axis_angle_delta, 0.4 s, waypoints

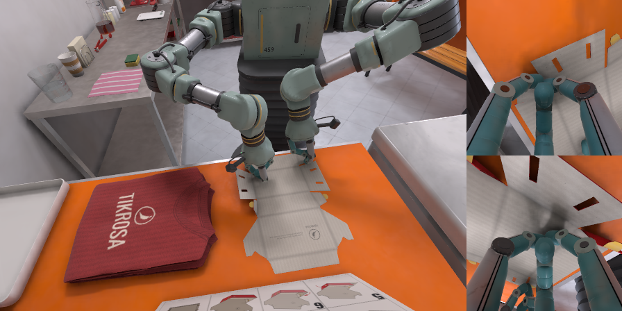R 526 -45 16, 3 18 -98, -97 -24 -7, 6, tips 0 -5 141, 8 5 146, 17 -9 108. L 456 84 16, 26 22 -94, 87 37 33, 7, tips 0 4 142, 9 -4 147, 17 10 108. Base. Camera 943 -43 571, -66 -14 -74, -12 99 -8

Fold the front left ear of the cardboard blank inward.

right position: 0.0 0.0 -0.9; rotation: 0.16 0.94 0.31 0.3; gripper: 1.3; thumb: 0.0 0.0 0.0; index: 1.2 0.2 0.5; middle: 0.0 0.0 0.0
left position: 0.1 -0.4 0.9; rotation: 0.65 0.71 0.27 0.1; gripper: 0.5; thumb: 0.0 0.0 0.0; index: -0.6 -0.4 -0.2; middle: 0.0 0.0 0.0
base: 0.0 0.0 0.0
